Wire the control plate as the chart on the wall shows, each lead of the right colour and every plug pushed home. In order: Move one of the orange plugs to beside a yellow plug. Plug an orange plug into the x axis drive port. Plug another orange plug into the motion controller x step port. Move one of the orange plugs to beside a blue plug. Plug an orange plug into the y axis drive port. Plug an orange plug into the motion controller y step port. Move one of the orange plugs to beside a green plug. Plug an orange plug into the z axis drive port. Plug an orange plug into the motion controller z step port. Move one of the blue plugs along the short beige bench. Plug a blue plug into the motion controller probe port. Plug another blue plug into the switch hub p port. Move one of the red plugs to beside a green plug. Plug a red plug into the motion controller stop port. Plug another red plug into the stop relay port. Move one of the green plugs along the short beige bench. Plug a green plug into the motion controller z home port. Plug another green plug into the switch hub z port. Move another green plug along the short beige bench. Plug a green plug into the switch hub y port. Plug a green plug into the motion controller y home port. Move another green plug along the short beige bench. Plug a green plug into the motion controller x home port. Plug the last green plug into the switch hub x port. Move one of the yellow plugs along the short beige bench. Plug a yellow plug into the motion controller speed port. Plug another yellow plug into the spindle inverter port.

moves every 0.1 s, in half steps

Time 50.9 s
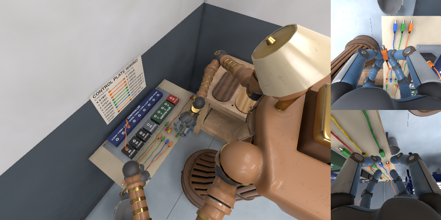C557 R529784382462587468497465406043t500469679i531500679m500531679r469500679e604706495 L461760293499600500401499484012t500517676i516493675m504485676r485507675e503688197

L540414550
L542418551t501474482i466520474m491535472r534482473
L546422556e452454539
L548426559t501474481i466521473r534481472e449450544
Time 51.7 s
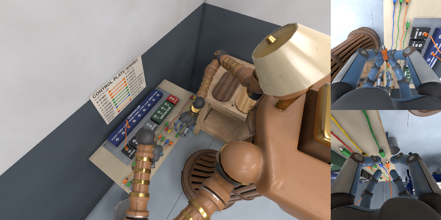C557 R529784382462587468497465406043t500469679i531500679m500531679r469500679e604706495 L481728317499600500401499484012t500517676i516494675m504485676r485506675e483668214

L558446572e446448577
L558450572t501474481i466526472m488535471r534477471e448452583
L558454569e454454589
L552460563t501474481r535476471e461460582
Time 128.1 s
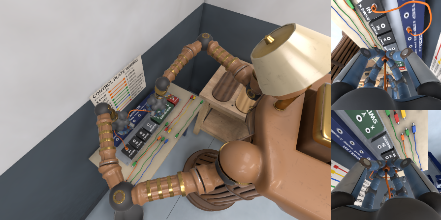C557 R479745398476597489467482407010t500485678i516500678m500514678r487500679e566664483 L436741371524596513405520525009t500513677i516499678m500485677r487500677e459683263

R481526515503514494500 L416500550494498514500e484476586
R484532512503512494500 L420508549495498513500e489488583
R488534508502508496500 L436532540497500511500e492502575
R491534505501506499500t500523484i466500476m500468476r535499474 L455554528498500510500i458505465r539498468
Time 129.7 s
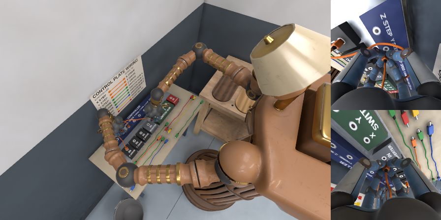C557 R473770401480598494457485411010t500485678i516500678m500514678r487500679e559677478 L416780382515598508404513524009t500513677i516499678m500485677r487501677e458697286

hold
hold
L503502503498500504500
L501506504496502504500
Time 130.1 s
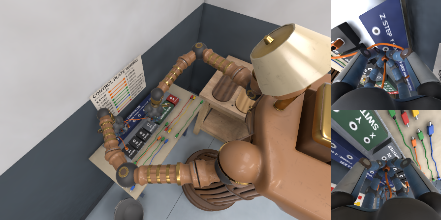C557 R473770401480598494457485411010t500485678i516500678m500514678r487500679e559677478 L416781383514599508404511524009t500513677i516499678m499485677r487501677e458697286

L503510503
L504512502499500501500
L503514500
L503516500
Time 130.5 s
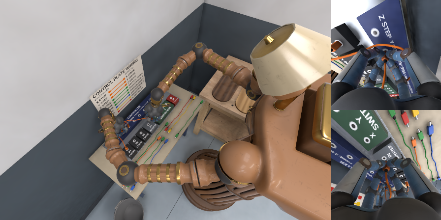C557 R473770401480598494457485411010t500485678i516500678m500514678r487500679e559677478 L416783383513599506404511524009t500513677i516499678m499485677r487501677e458698288

L503522500
L503526500
L503526500
hold
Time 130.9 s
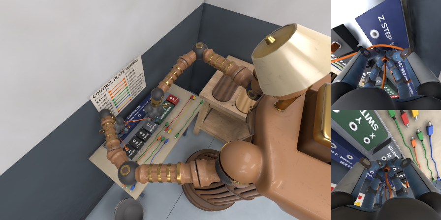C557 R474770401480598494457485411010t500485678i516500678m500514678r487500679e559677478 L416786383513599507404511524009t500513677i516498677m499485677r487500677e459699289

R501500501 L503510500
L503502500
L503500500
hold
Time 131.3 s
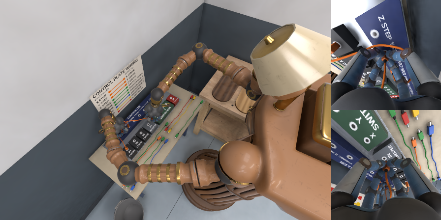C557 R473770402480598494457485411010t500485678i516500678m500514678r487500679e559678478 L416785383513599506404511524009t500513677i516498678m499485677r487500677e459699289

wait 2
Li460502467m501539468r539500467
Lt500482487i471502478m501528479r528500478
Lt500502497i495502494m501504494r503500494
Lt500516501i513502500m501486501r484499501
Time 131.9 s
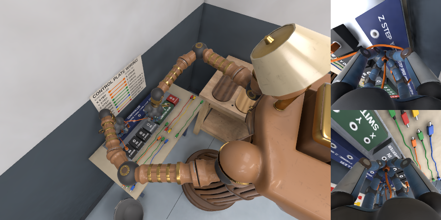C557 R474770402480598494457485411010t500485678i516500678m500514678r487500679e560677478 L416786383513599506404511524011t500514677i516499677m499484676r487501676e459699289

Lt500518503i516501502m501483503r481499503
Lt500519503i517501503m501482504r479499504
Lt500515503i514500503m500492502r482498504
Lt500513503i511499502m500498501r483497503
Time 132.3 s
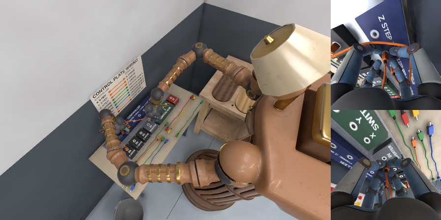C557 R474770401480598494457485411010t500485678i516500678m500514678r487500679e560677478 L416786383513599506404511524042t500528677i531501678m500467679r474503677e459700289

Lt500512503i508499502m500502500r484496503
Lt500502501i497499499m500505498r499496500
Lt500493497i485499494m500514493r511496495
Lt500486493i475499488m500522488r521496489
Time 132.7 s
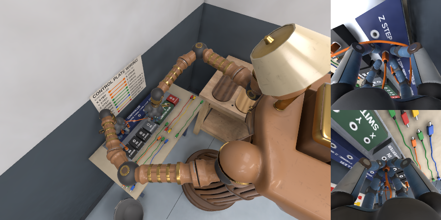C557 R474770401480598494457485411010t500485678i516500678m500514678r487500679e560677478 L416786383513599506404511524040t500529677i533500678m500470678r474503677e459700288

Lt500485493i475500487m500522488r522498488
Lt500493497i488501494m500511495r511500495
Lt500502502i498500500m500502500r503500500
Lt500508505i505500504m500494504r495499504
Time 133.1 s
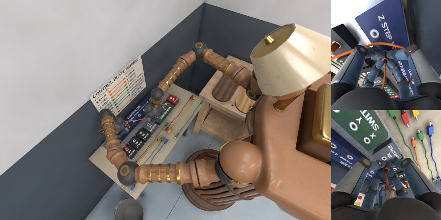C557 R474770402480598494457485411010t500485678i516500678m500514678r487500679e560677478 L416786383513599506404511524014t500517672i517500672m501484672r486501672e459699289

Lt500512507i512500507m499487507r488499507
hold
Lt500506503i508500504m500493504r493500504
hold
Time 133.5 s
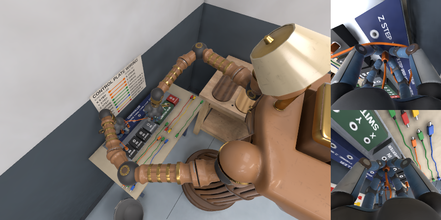C557 R474770402480598494457485411010t500485678i516500678m500514678r487500679e560677478 L416786383513599506404511524035t500526678i526501678m500472678r477500678e459700289

Lt500502501i502499501
L503494500
L503482500t500501501r499500500
L503462500i501500500e495480507
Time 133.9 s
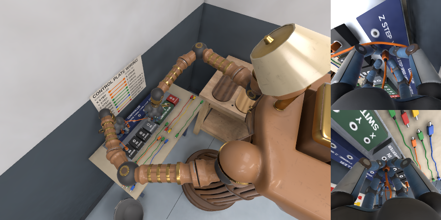C557 R474770402480598494457485411010t500485678i516500678m500514678r487500679e560677478 L416784383513599506404511524035t500526678i527500678m500472679r477500678e459699288

L500436497m500501499e493464501
L495416491e493456495
L488408478m500501500
L479410465
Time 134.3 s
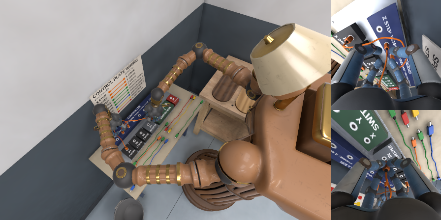C557 R474770402480598494457485411010t500485678i516500678m500514678r487500679e560677478 L414766380512599506404511524035t500527679i528500678m500473678r476500678e457690284

L470416452t500504500i504500501m500496501r493500501
R500498497500502500500 L466420445e498458477
R493500490500510497500 L469424439500498500500e498458472
R484502479500520497500i469500479r534499476 L478428431499494499500e503466462
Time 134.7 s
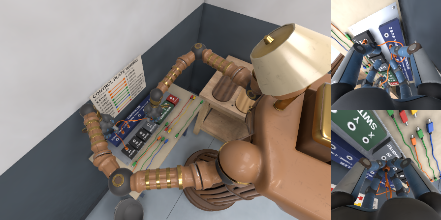C557 R472770400481598495452486414010t500485678i516500678m500514678r487500679e558678477 L406748367512599507403510523042t500531679i531500679m500469679r469500679e456680276

R470506465501534499500 L495442421500490497500e508476441
R460508453502546496500t500525483i465500475m499466475r537499471e436508436 L510456410501486499500
R454508447502552493500t500528480i461500470m499463470r541499466e430510426 L521468402503482497500e521496410
R453508446502552496500t500530478i458500466m499460466r544499462e434516422 L530476402502480496500e525508406
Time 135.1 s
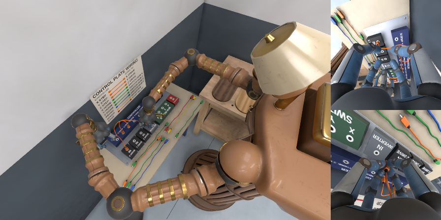C557 R463772390484599502424489436009t500485678i516500678m501514678r487500678e546679465 L409740346512599510401511512043t500531679i531500679m500469679r469500679e460675257

R454510447502552496500e440522422 L534482404502480496500e532510411
R453506451500552497500e444520418 L532474405503480497500e532500414
R454508450499552496500e450520419 L534478404502482496500e539502418
R454508450499552496500e454518417 L534480407502482496500e546504420
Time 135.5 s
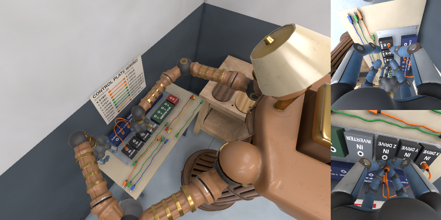C557 R452774379491599507404493471009t500486678i516500678m501514678r487500678e533683448 L415735325512598514401512497043t500531679i531500679m500469679r469500679e469676235

R454508450497552497500e457522412 L531482409503480497500e542504424
R454510450497552497500e463522412 L528482418503482497500e544502435
R458514454499546499500e468518415 L522486442502488496500
R468520465497538500500 L514492465500494497500
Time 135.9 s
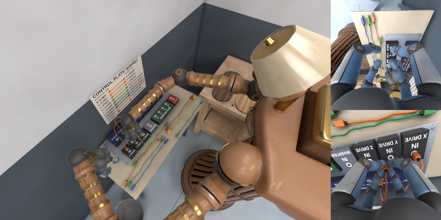C557 R443777369497600508400496505009t500486678i516500678m501514678r487500678e525687429 L420732310511598517402514486043t500531679i531500679m500469679r469500679e479676219

R482518484499522501500 L508494488
R496514498
R501506501t500527481i461500470m499463471r541499466
R504500502t500522485i468500478m499470478r534499474
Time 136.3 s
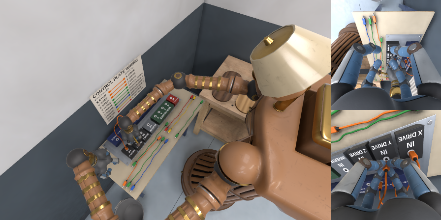C557 R440781367497600507401496515009t500485678i516500678m501514678r487500678e523689424 L420732308512598517402514485043t500531679i531500679m500469679r469500679e480676217

Rt500521486i469500479m499471479r533499475
hold
Rt500522486
R503504500 L503498500
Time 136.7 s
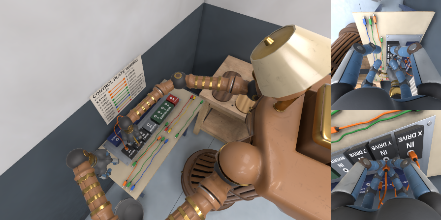C557 R440781366497600508401496515009t500485678i516500678m501514678r487500679e524689424 L420732308512598517402514485043t500531679i531500679m500469679r469500679e480676217

R503508500
R504512499
R503512500
R503514500
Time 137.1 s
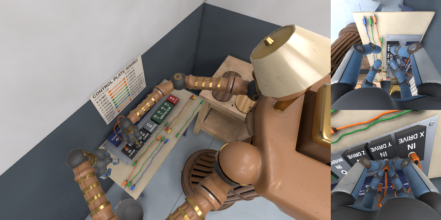C557 R440783366497600508401496515009t500485678i516500678m501514678r487500679e524691424 L420732308512598517402514485043t500531679i531500679m500469679r469500679e480676217

R503518500t500523484i467500476m499469477r535500473
R503522500t500526482i463500473m499465474r539500469
R503524500t500529479i460500468m499462469r542500464
R503524500t500530478i458500466m499460467r544499462
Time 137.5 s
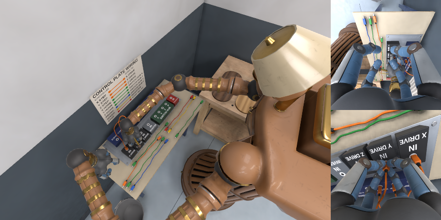C557 R440786366497600508401496515009t500486678i516500678m500514677r487500678e524693423 L420732308512598517402514485043t500531679i531500679m500469679r469500679e480676217

Rm500460466r543500463
R503510500r543500464
R503502500e498500491
R503500500e498498491
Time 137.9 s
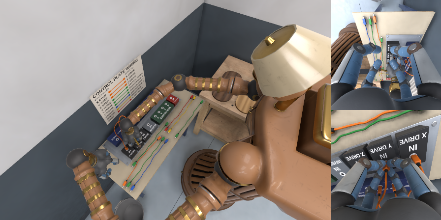C557 R440786366497600508401496515009t500486678i516500678m501514677r487500678e524693423 L420732308512598517402514485043t500531679i531500679m500469679r469500679e480676218

Re498500491
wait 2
Rt500522486i468500478m499470478r532500476
Rt500507497i490500495m500490495r510500495
Rt500499500i501500500m500501500r499500500
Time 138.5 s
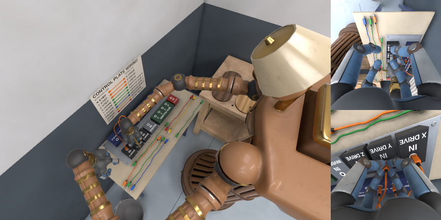C557 R440786366497600508401496515011t500485679i516500678m501515678r486500679e524692423 L420732308512598517402514485043t500531679i531500679m500469679r469500679e480676217

Rt500499500i501500500m500501500
Rt500498499i501500499m500501499r499500499
Rt500498499i502500499m500502499r499500499
Rt500494500i506500500m500506500r492500500
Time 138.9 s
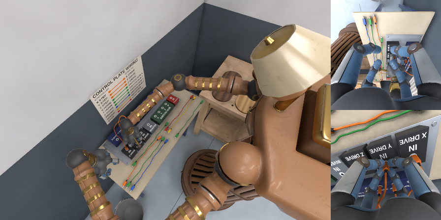C557 R440786366497600508401496515016t500482678i519500678m501517677r484500678e524692423 L420732308512598517402514485043t500531679i531500679m500469679r469500679e480676217

Rt500486500i514500500m500514500r484500499
Rt500488501i513500501m500513501r483500500
Ri508500501r490500501
hold
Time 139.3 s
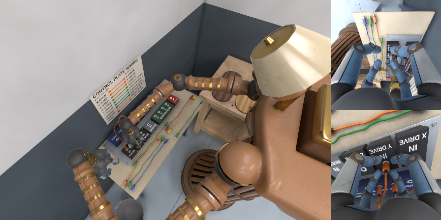C557 R440786366497600508401496515042t500469679i531500679m501530678r468500679e524692423 L420732308512598517402514485043t500531679i531500679m500469679r469500679e480676217

hold
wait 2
R503482500 Lt500498500i497500500m500502500r502500500
R504462499 L504500499t500495498i491500496m500509496r509500496
R506436497 L507512490499498501500t500499500i498500500m500502500r502500500
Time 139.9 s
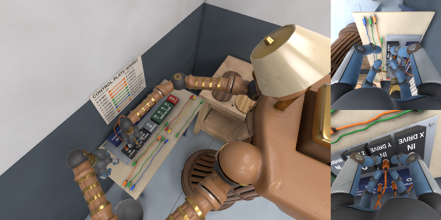C557 R440784366497600507401496515042t500469679i531500679m501531678r469500679e524690424 L420732308512598517402514485041t500530679i530500679m500470679r470500679e480676217

R510418493e494456503 L511530479496496504500t500495498i492500496m500509496r509500496
R521408478 L513554461491494505500t500489495i485500492m500516492r516500492e516520482
R531408463 L516572447487492507500t500501501i503500501m500497501r497500501e524520473
R537412452 L518582446487492509500m500492504e527528473
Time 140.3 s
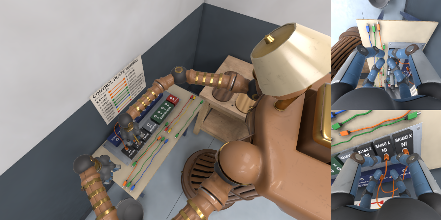C557 R443763361496600507401495515042t500469679i531500679m501531678r469500679e523679427 L422744300507599511402510480019t500521675i518500673m500483673r483500673e485679212

R546420450 L518590448487492509500i511500506e525536477
R554420456503492500500 L513588455488492508500e521534484
R568438470504478502500 L513594464491494505500e516542491
R572470505507464507500 L511594474493496504500e510548499
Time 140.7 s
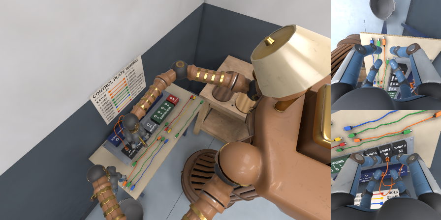C557 R455747352494599509400493507042t500469679i531500679m501531678r469500679e524669428 L424765289502600503403503474038t500529679i529500679m500472679r471500679e490687207

R575504537509452510500 L509592483493498504500e507544502
R577522554509446510500 L506588492
R574524557507446510500 L504580496
R573526556505446512500 L504560499499498501500
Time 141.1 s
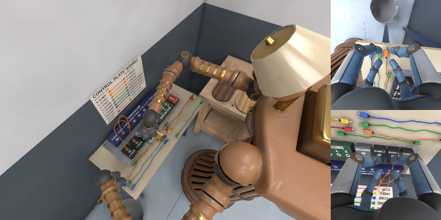C557 R470750362480597511407484468042t500469679i531500679m501531678r469500679e532667447 L425785286501600500404501474038t500529679i529500679m500472679r471500679e492698208

R571526554504446513500 L504536499
R571526557504446513500e564502588 L503514500
R572524558502448514500e575498591
R572524558499448514500e588506593
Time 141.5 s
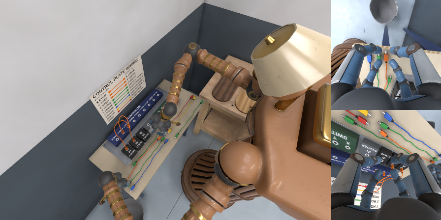C557 R485756374466594502430476432042t500469679i531500679m501531678r469500679e548667467 L425790286501600500404501473038t500529679i529500679m500472679r471500679e492700208

R572526558497446514500e603512595
R571528557497446514500e614512591
R570534555494448514500e620510583 Le496498504
R562554549494454511500
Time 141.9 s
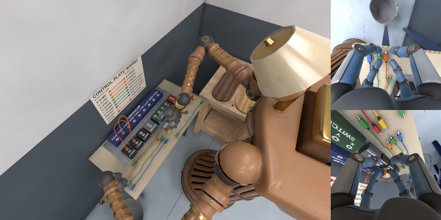C557 R499762384459590487462470413042t500469679i531500679m501531678r469500679e573670487 L425790286501600500404501473038t500529679i529500679m500472679r471500679e492701208

R549570542495462510500
R533582527495476507500
R518578516497488503500
R510560507497494500500
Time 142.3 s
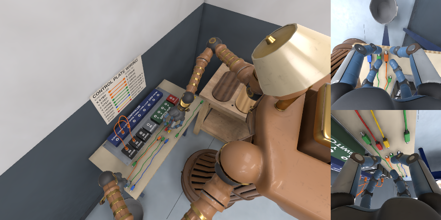C557 R507777391457586473487465407042t500469679i531500679m501531678r469500679e587680494 L425790286501600500404500473038t500529679i529500679m500472679r471500679e492700208

R506536503
R504516502
hold
hold
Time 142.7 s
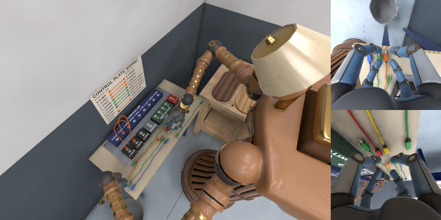C557 R508784392458586472488464407042t500469679i531500679m501531678r469500679e588684494 L425790286501600500404501473038t500529679i529500679m500472679r471500679e492700208

hold
L507500513
L510506529
L513514537
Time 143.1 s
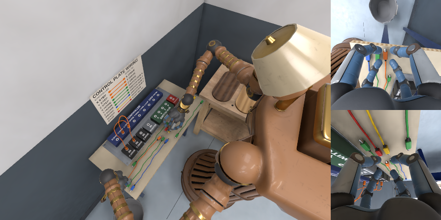C557 R508784392458586472488464407042t500469679i531500679m501531678r469500679e588684494 L426791290501600500404501473038t500529679i529500679m500472679r471500679e491701210

L514522536501500501500
L509528522
L504530507
L504522502
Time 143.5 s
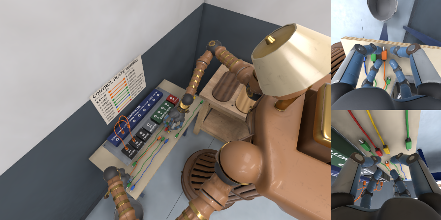C557 R508784392458586472488464407042t500469679i531500679m501531678r469500679e588684494 L427798294500600501404500473038t500529679i529500679m500472679r471500679e490706213

L503514500
hold
hold
hold
hold
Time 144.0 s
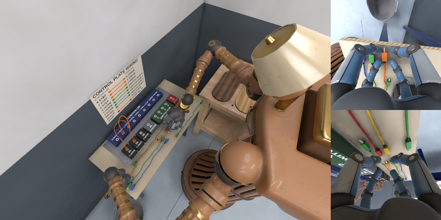C557 R508784392458586472488464407042t500469679i531500679m501531678r469500679e588684494 L427799294500600501404500473038t500529679i529500679m500472679r471500679e490707213

Lt500495500i495500500m500505500r504500500
hold
Lt500495500i495500500m500505500r505500500
Lt500495500i495500500m500506500r505500500
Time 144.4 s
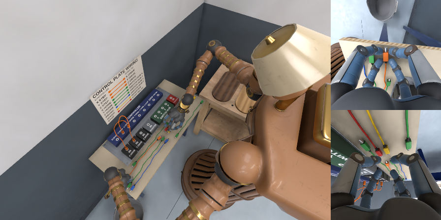C557 R508784392458586472488464407042t500469679i531500679m501531678r469500679e588684494 L427799294500600501404500473029t500524679i524500679m500476679r475500679e490707213

Lt500499500i494500500m500506500r505500500
Li499500500m500501500r502500500
Lt500488493i482500490m500517490r517500491
Lt500475485i467500477m499533477r532500478
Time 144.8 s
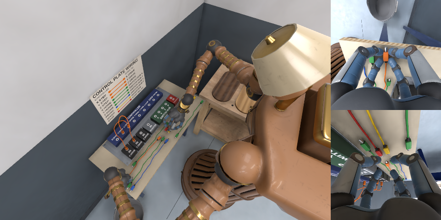C557 R508784392458586472488464407042t500469679i531500679m501531678r469500679e588684494 L427799294500600501404500473025t500523679i522499679m501479679r478501679e490707213

Lt500468478i457501466m499543466r542499466
Lt500472481i462507471m495538471r537495472
Li466511474m494535473r530488478
Li468512475m496535473r529485479
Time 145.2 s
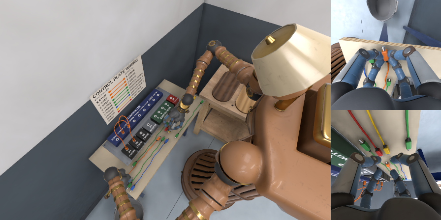C557 R508784392458586472488464407042t500469679i531500679m501531678r469500679e588684494 L427799294500600501404500473012t500516675i514493674m502485675r487509673e490707213

L504492502t500476483i468513474r529484478
L504480504i467514474r529483478
L505458506i467516474m495536472r529482478e489472500
L511434509e487462498
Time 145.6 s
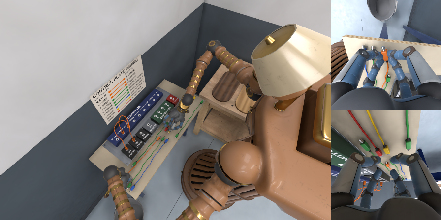C557 R508784392458586472488464407042t500469679i531500679m501531678r469500679e588684494 L428793295500600501404500473013t500516676i515493675m503484675r487509673e490704212

L518418519i467519473r529480478
L524410527500502500500i467520473r529478478
L530406532
L532406535499502499500t501475482i466522472m494536472r528476477e478452509
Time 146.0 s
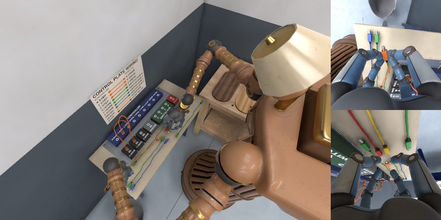C557 R508784392458586472488464407042t500469679i531500679m501531678r469500679e588684494 L433773301499600501404499474013t500517676i515493675m503484675r487508673e488695211

L535408538499502499500e475450514
L536408540499502499500t501475482i466524472m493536472r528474477e477456516
L539410543t501475482i466525471r528473477e475456520
L542414549501504499500t501475482i466526471r528472477
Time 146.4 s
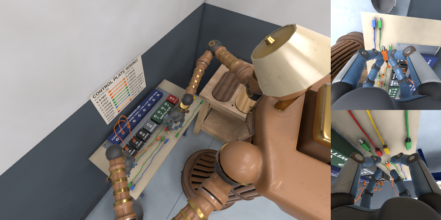C557 R508784392458586472488464407042t500469679i531500679m501531678r469500679e588684494 L441753310499600500403499475013t500517676i515493675m503484675r487508673e484684213

L544416551
L549420553500502497500
L551426559499504499500e466460540
Re497496500 L553430560t501474482i466527471m492536472e464456547
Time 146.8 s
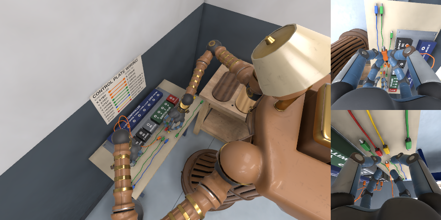C557 R508784392458586472488464407042t500469679i531500679m501531678r469500679e588684494 L452737322499600500402499478013t500517676i515493675m503484675r487508673e478675220

L554434562500504497500t501474482e465460551
L555440563t501474482e465468554
L558444566500504497500t501474482e463466564
L561448569t501474482m491536472e463466569
